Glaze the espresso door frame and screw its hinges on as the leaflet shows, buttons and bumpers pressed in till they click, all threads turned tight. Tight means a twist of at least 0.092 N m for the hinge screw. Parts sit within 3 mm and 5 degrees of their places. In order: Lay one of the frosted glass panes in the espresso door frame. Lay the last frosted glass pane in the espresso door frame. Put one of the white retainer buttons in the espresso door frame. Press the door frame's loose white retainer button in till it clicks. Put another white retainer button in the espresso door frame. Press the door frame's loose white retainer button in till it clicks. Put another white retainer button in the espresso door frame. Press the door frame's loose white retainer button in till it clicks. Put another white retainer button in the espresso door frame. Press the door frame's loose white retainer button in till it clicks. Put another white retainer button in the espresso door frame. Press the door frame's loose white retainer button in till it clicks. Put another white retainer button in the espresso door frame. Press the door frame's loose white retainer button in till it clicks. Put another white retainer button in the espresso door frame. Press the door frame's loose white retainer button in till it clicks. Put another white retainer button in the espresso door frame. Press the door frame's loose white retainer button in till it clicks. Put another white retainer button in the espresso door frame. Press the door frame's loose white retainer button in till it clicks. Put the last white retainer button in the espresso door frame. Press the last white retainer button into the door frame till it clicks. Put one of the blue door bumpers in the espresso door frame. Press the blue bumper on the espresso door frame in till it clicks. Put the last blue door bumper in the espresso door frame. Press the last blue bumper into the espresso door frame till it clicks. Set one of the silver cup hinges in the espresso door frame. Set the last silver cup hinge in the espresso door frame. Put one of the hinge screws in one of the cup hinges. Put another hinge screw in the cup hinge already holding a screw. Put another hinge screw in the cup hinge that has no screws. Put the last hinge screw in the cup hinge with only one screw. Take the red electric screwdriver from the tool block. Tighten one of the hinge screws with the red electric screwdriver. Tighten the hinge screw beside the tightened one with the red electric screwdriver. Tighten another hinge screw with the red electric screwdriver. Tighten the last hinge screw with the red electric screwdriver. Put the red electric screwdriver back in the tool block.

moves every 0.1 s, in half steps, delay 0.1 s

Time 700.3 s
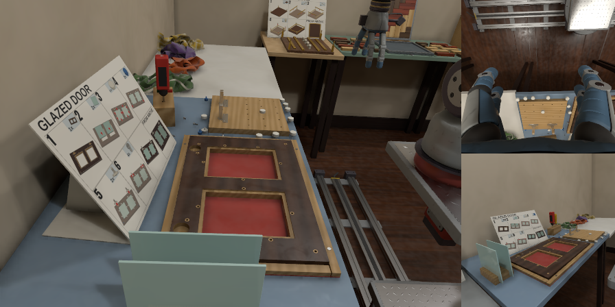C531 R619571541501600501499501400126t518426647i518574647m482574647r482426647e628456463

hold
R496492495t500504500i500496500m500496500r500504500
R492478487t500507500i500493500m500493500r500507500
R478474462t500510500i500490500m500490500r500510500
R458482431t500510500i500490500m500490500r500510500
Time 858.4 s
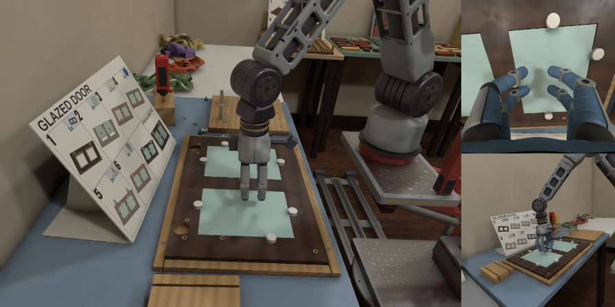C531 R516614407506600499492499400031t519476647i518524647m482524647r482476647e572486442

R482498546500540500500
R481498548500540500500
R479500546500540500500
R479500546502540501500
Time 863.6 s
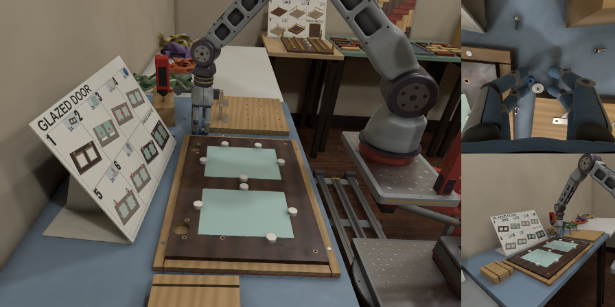C531 R479626501492600500487499599031t519476647i518524647m482524647r482476647e551498487

hold
Rt500504500i500496500m500496500r500503500
Rt500506500i500494500m500495500r500505500
hold
Rt500506500i500494500m500495500r500505500
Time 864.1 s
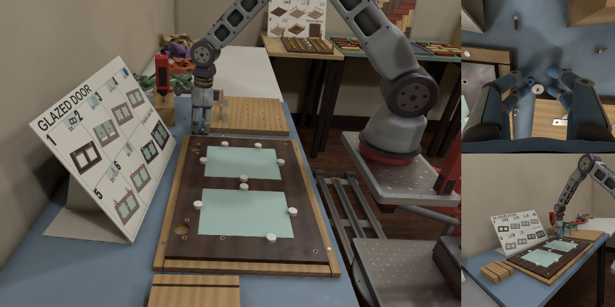C531 R479626501492600500487499599025t519480647i518521647m482522647r482478646e551499487

Rm500495500r500505500
Rm500495500r500505500
Rt500503499i500495499m500495499r500504499
Rt500500499i500499500m500496500r500503500
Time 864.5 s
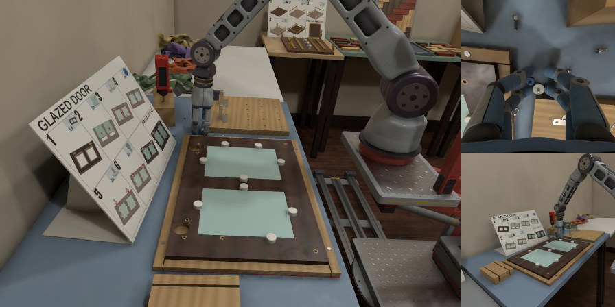C531 R479626501492600500487499599014t519485647i518515647m482518647r482482647e551499487

Rm500495500r500504500
Rt500499501
Rt500500501m500494499
Rr500505499
Rm500493498
R501500498r500506499
R501494498m500492498r500506498
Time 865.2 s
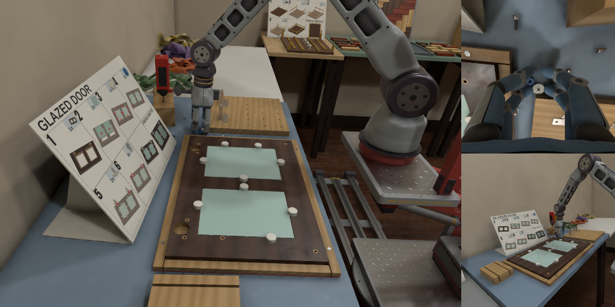C531 R479626501493600500487499599012t519486647i518514647m482517648r482483647e551498487

R500486500r500507498
R500482500m500492498
R500486500m500492497r500508497
R500492500m500491497
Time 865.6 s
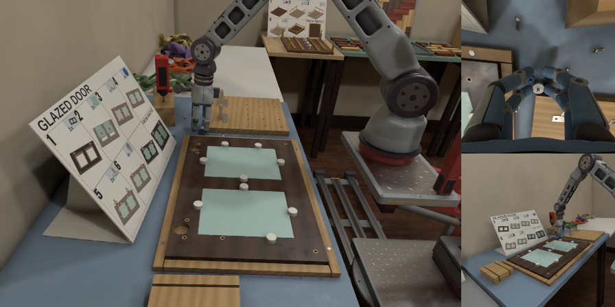C531 R479624501492600500487499599012t519486647i518514647m482517648r482483648e552497487

Rr500509497
Rm500491497
Rm500490496r500509496
R500492500500500503500r500510496
R500476500499500504500
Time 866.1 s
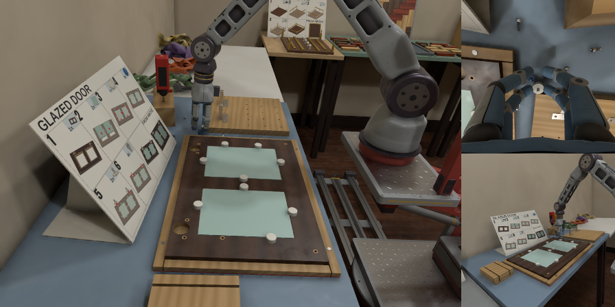C531 R479623501492600500487499599012t519486647i518514647m482516647r482483647e552497487

R505456503498496513500m500490496r500511496
R513446509495492524500
R521442515494490533500m500489496r500512496
R524450517493490534500
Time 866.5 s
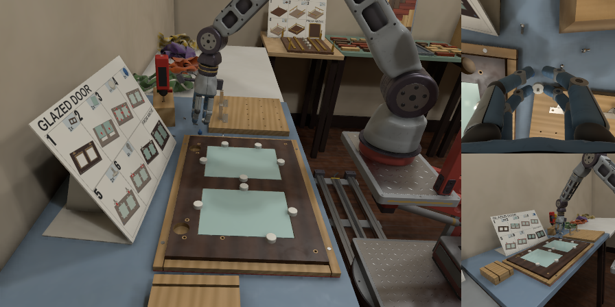C531 R480615502483599498484499599012t519486647i518514647m482516647r482483647e559491487

R527460521492492531500
R525472520493492527500m500488495r500513495
R523478519495494524500
R522484518495494521500r500514495
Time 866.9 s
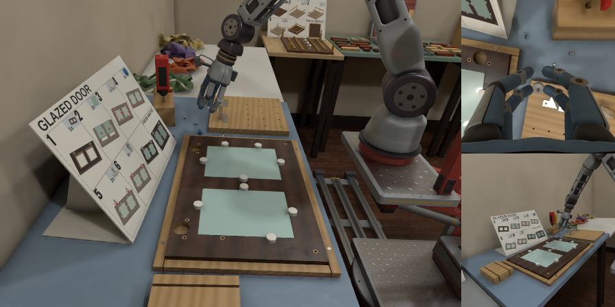C531 R485606506462592492479500598012t519486647i518514647m482516647r482483647e572483489

R522486518494494518500m500488495
R522488518494494518500
R524488517495494521500m500487495r500515495
R525490520494492523500
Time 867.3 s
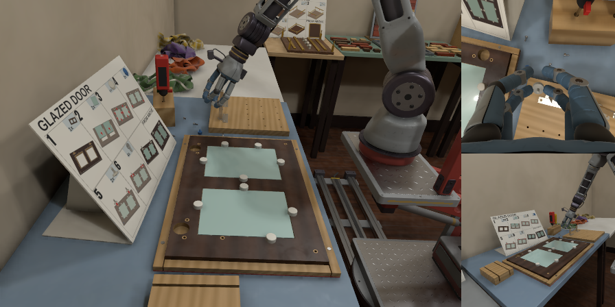C531 R489603509450586487475500597012t519486647i518514647m482516647r482483647e579480491

R528490523493492524500r500516494
R530492527491492526500m500486495
R535494530491490530500
R537498534488490533500r500516494
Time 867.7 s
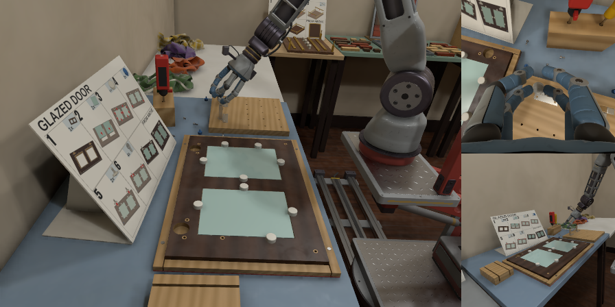C531 R495601514437575480470500595012t519486647i518514647m482516647r482484647e583479496

R540500536486490537500r500517493
R542506537486490537500m500485495
R542512537484488536500
R542518535484488536500r500517493
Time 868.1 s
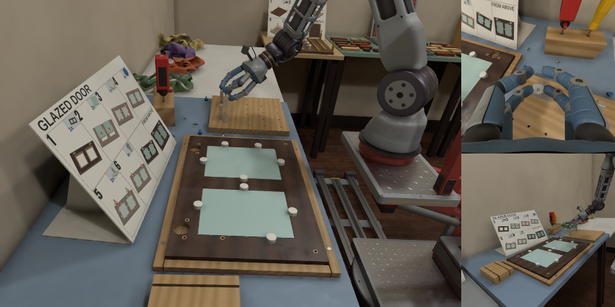C531 R502600521423556470463499593012t519486647i518514647m482516647r482484647e584482508

R540526533483490534500
R537536531483490534500m500484494r500518493
R529546528483488534500m500483494
R522556521482488532500
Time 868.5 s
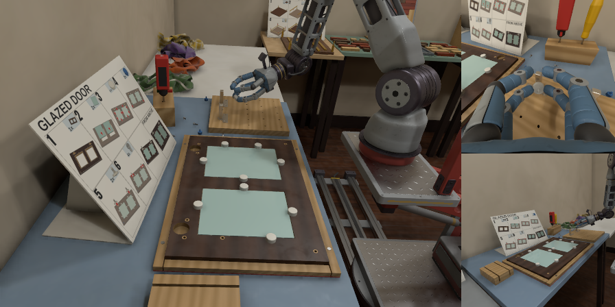C531 R511604527415532459456499590012t519486647i518514647m482517647r482484647e582495529

R513554512485492524500r500518493
R507544505491496516500m500482494
R502526501496498509500m500482493
R500512500m500481493r500518493
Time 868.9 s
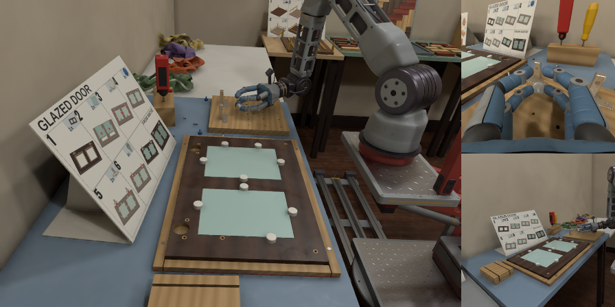C531 R514614530413512451451499587012t519486647i518514647m482517647r482485647e577514546

hold
Rr500519493
Rm500480492
R500504500
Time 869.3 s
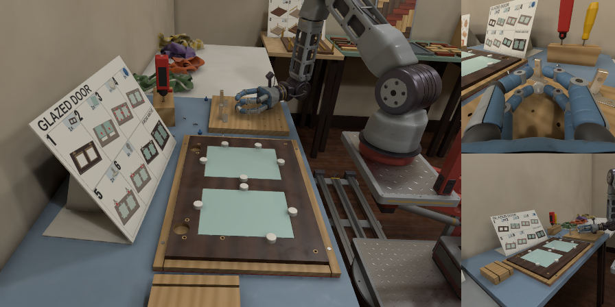C531 R514616530413510451451499587012t519486647i518514647m482517647r482484647e577516547

R499508502501498498500r500519492
R498510503m500479491
R499508502
R500508500
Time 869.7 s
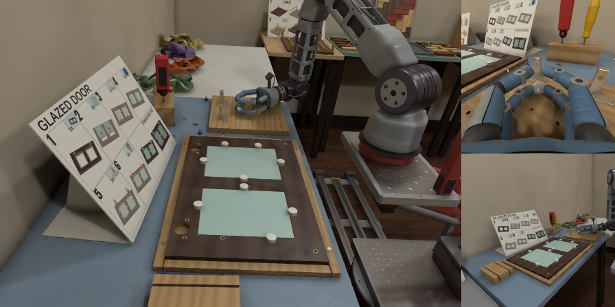C531 R514617530414511450450499587012t519486647i518514647m482516647r482484647e576517548

Rr500520491
R500502500t500497500i500503500m500481491r500517492
Rt500493500i500507500m500485492r500513493
Rt500492500i500508500m500489492r500510493
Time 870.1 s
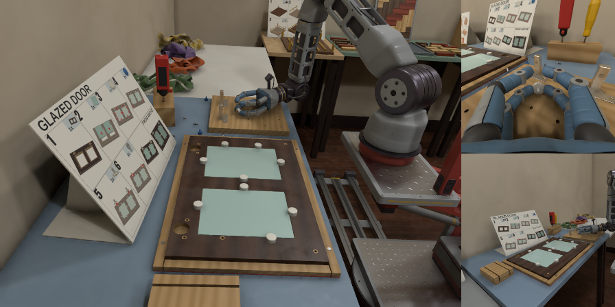C531 R514618530414511450450499587013t519485647i518515647m482516647r482484647e576518548

Rm500491493r500509493
Rm500492495r500508495
Ri500502500m500493496r500507496
Rm500494498r500506498
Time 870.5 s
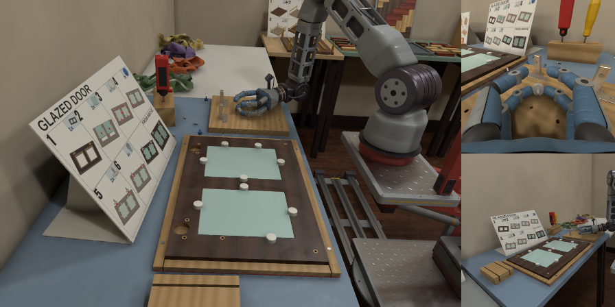C531 R514618530414511450450499587029t519478647i518522647m482516644r482483644e576518548

Rm500496498r500505498
Rm500497499r500504499
Rm500498500r500503500
Rm500499501r500502500
Rm500500501r500501501
Rm500500501r500500501
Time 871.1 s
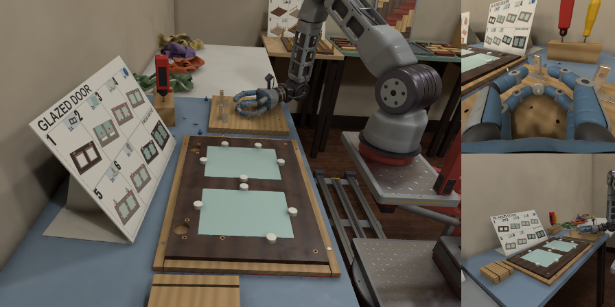C531 R514618530414511450450499587030t519477647i518523647m482518645r482483644e576518548

Rm500501501r500499501
Rm500502501r500498501
Rm500503501r500497501
Rm500504501r500496501
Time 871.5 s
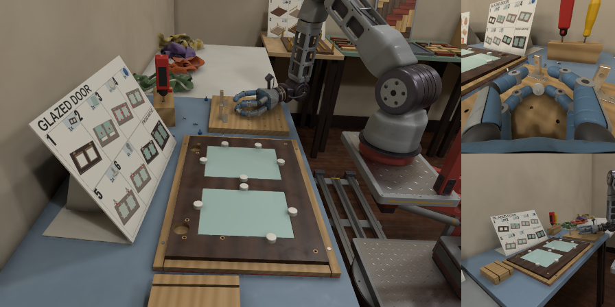C531 R514618530414511450450499587030t519477647i518523647m482519646r482481646e576518548

hold
hold
R500492500501500498500
R498480499503500495500r500499500
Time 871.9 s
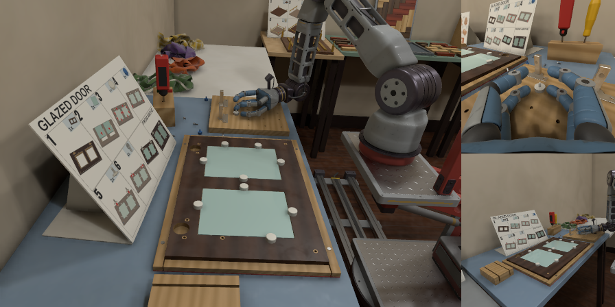C531 R514618530414511450450499587030t519477647i518523647m482523647r482478647e576518548

R497478498508498486500t500499500m500501500
R495486497515498476500r500499500
R495492497519498470500r500499500
R493492495519500467500
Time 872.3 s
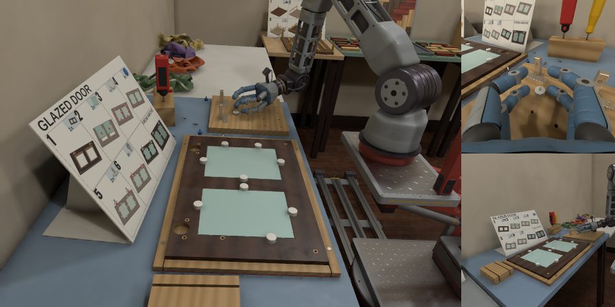C531 R513615530417525451449499586031t519477647i518523647m482523647r482477647e578509543

R493494495519500467500
R493494495520498468500
R492494497522498466500
R492494497522498466500
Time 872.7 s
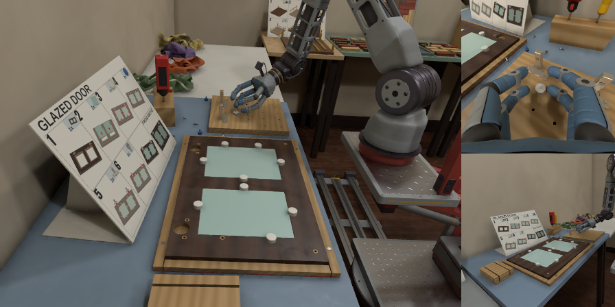C531 R512614529426550456448499586031t519477647i518523647m482523647r482477647e580497530

R493494495520498468500
R493496495520500468500
R492496494522500466500
R492496494522498466500
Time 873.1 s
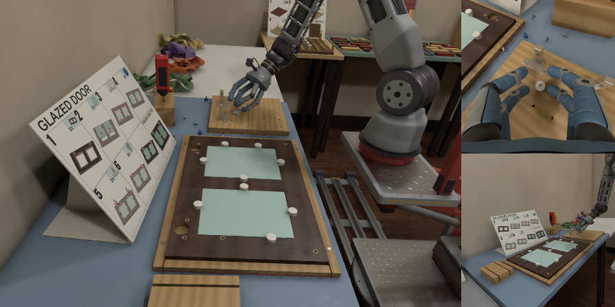C531 R511614528440571464448499585031t519477647i518523647m482524647r482477647e581488518

R491494496520498468500
R491494496520500468500
R492496494520500468500
R491496496519498470500
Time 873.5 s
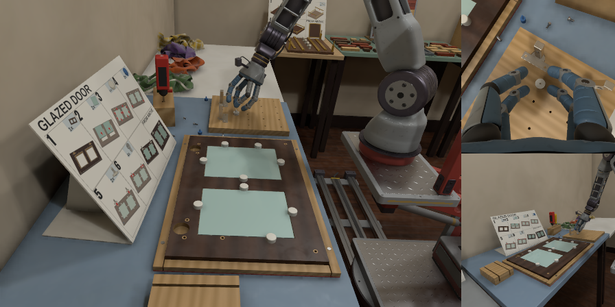C531 R510613528459588475447499585031t519477647i518523647m482524647r482477647e581484508

R492498497519498470500
R493498495519500470500
R492498494519500470500
R492500497518500471500
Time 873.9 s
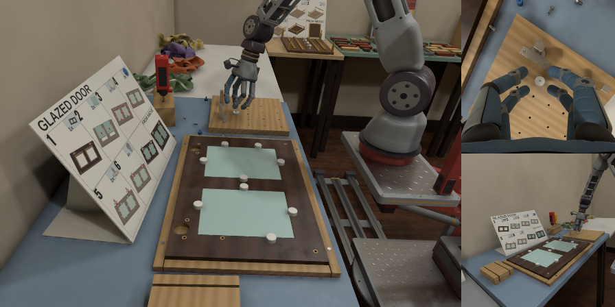C531 R508613527478597487446499584031t519477647i518523647m482524647r482477647e577483502

R494502498516500477500
R497502500510500485500
R498502499506500492500
hold
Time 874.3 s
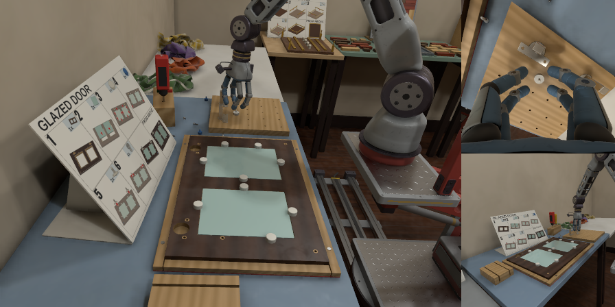C531 R508613527492600496446499584031t519477647i518523647m482524647r482477647e573485498

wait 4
R501500498
hold
hold
hold
R500494500497498505500
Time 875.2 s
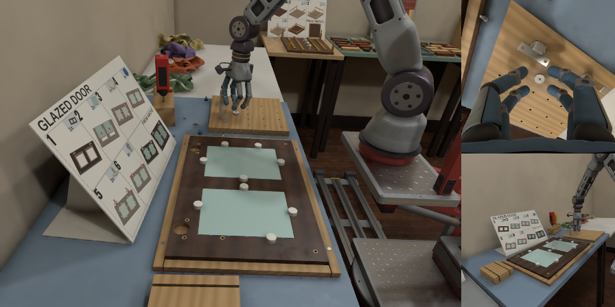C531 R508613527493600497446499584031t519477647i518523647m482524647r482477647e572485498

R502490501493496510500
R505492503487494518500
R505498503483494524500
R507498505477492528500
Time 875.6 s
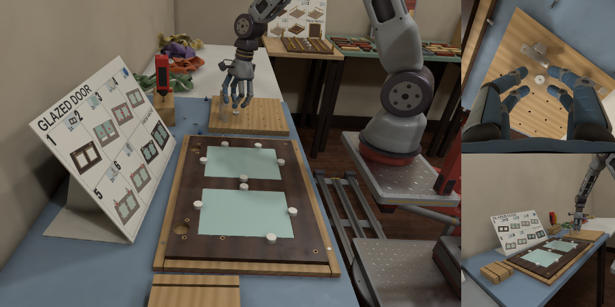C531 R508612527484598490443499582031t519477647i518523647m482524647r482477647e575484499

R507500505477492528500
R505500506477492528500
R504502505477490528500
R504502505476490530500
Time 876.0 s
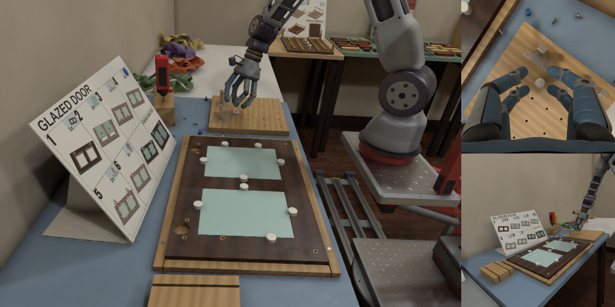C531 R509612527467591474439500579031t519477647i518523647m482524647r482477647e579484505

R504500505476490530500
R504500505476490530500
R504502505475490529500
R504502505473492527500
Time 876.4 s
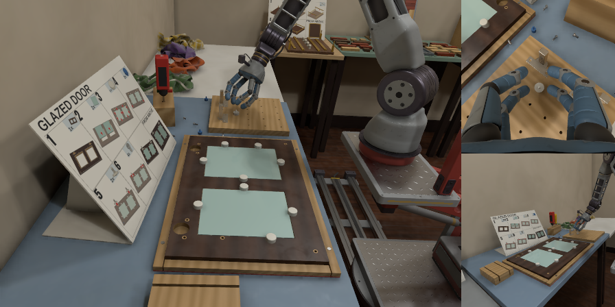C531 R509611528452577458433499575031t519477647i518523647m482524647r482477647e580487514

R503502507473492527500
R504502505473490527500
R504502505473490527500
R504502505471490526500
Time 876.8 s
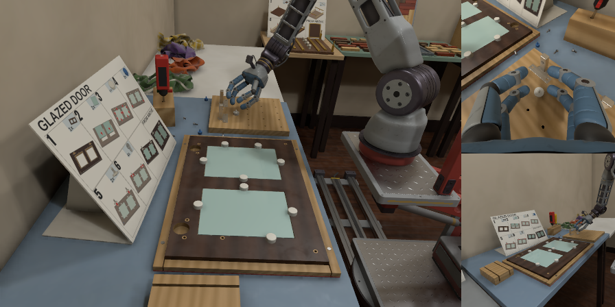C531 R510611528442557441428499570031t519477647i518523647m482524647r482477647e578494525

R502504504471492526500
R501504506471492523500
R502502504471490523500
R504504505471490523500
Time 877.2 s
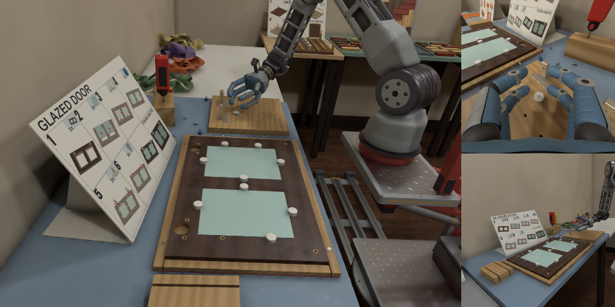C531 R510611529438533429424500565031t519477647i518523647m482524647r482477647e575505537

R504504505475492521500
R502504504481494516500
R502504501487496511500
hold
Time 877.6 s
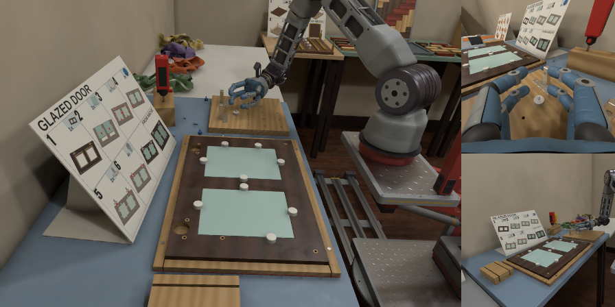C531 R511611530439513422421499561031t519477647i518523647m482524647r482477647e572517545

R500502500497500500500
hold
hold
R498516499
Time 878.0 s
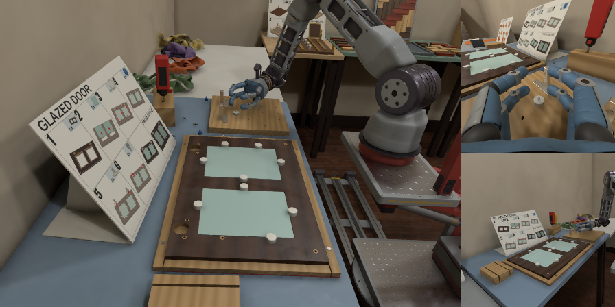C531 R511612530439511421421500561031t519477647i518523647m482524647r482477647e572519546

R498532499
R497538500
R500532500
R498520499
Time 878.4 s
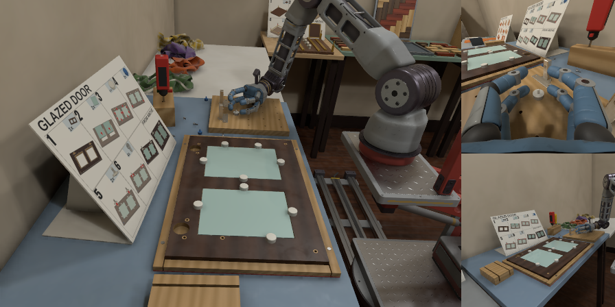C531 R510617530440511421421500561031t519477647i518523647m482524647r482477647e570523548

hold
hold
Rt500503500i500498500m500498500r500502500
Rt500506500i500494500m500495500r500505500
hold
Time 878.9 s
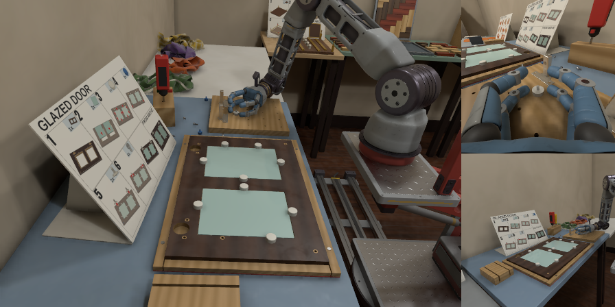C531 R510619529439511421421500561030t519477647i518523647m482523647r482477647e569525549

Rt500506500i500494500m500495500r500505500
Ri500495500m500495500r500505500
Rt500503499i500496499m500497499r500503499
Rt500505498i500492497m500492497r500508497
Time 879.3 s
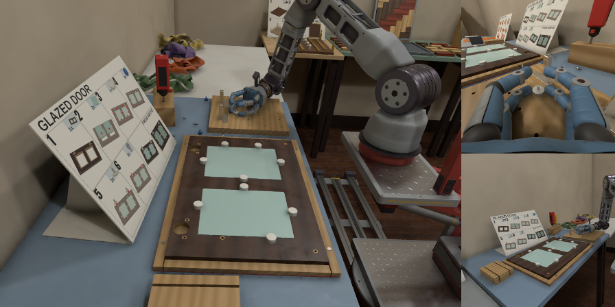C531 R510619529439511421421500561016t519484647i518516647m482518647r482482647e569525549

Rt500501500i500499500m500497500r500503500
Rm500496500r500503500
Rt500498501r500504500
Rm500495499
Ri500501500r500505499
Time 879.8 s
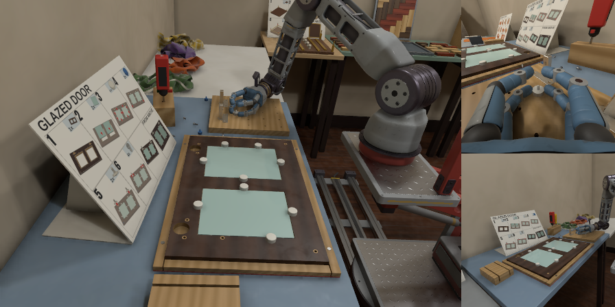C531 R510619529439511421421500561011t519486647i518513647m482517647r482483647e569525549

R500492500m500495499r500506499
R500486500m500494499
R500482500499500502500r500507498
R500484500m500493498
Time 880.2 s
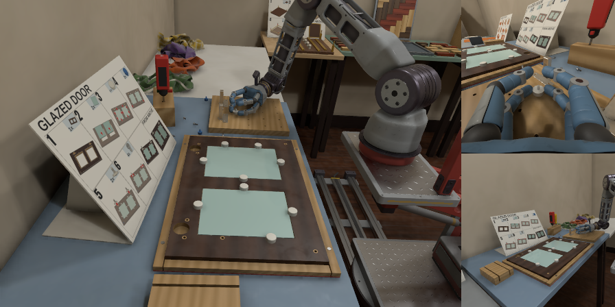C531 R510618529439511421421500561013t519486647i518514647m482517648r482483648e570524548

R500488500
Rm500492497r500508497
hold
Rm500492497
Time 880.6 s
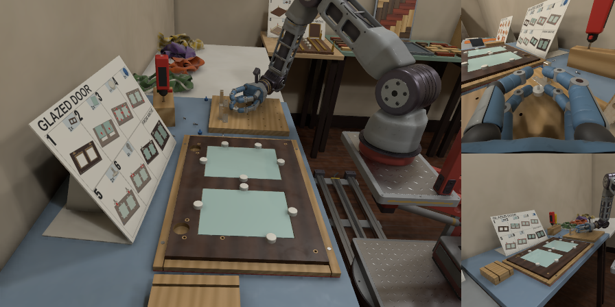C531 R510615529439510421421499561013t519486647i518514647m482517648r482483647e570523548

Rm500491497r500508497
Rr500509497
R500496500504500498500m500491496r500509496
R501490498507498493500m500490496r500510496
R500488493515494489500
R500490486524490483500
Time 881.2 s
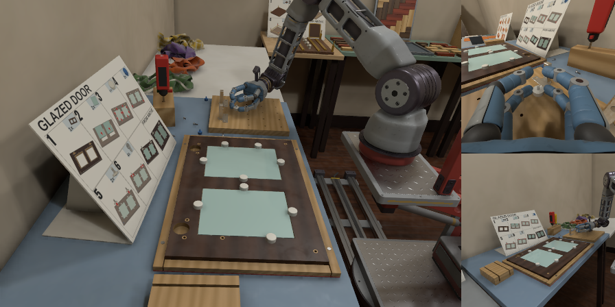C531 R510614529440515421420500560013t519486647i518514647m482516647r482484647e571520547

R498492482528490481500m500489496r500511496
R500494480531488480500
R500498480532488479500
R500496480534488480500m500488496
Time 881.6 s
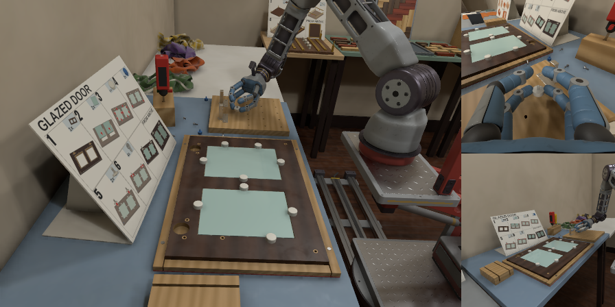C531 R511613526450538422416499554013t519486647i518514647m482516647r482484647e572510538

R500498480534488480500m500488495r500512496
R500498480533488482500
R498500479534488483500m500487495
R500500480534488483500r500513495
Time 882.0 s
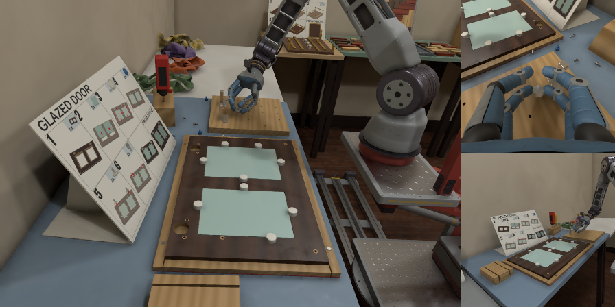C531 R511614522463561430412499547013t519486647i518514647m482516647r482483647e572500527

R501500478534488483500
R501500478535488486500m500487495r500514495
R499500477535488486500
R498500479537488487500m500486495
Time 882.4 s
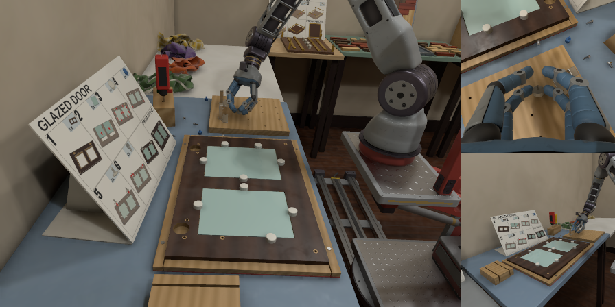C531 R511614518476580445408499539013t519486647i518514647m482516647r482484647e572492515

R499502477537488487500r500515494
R499502477535488488500
R499502477535490488500
R501504478537490490500m500485495r500515494
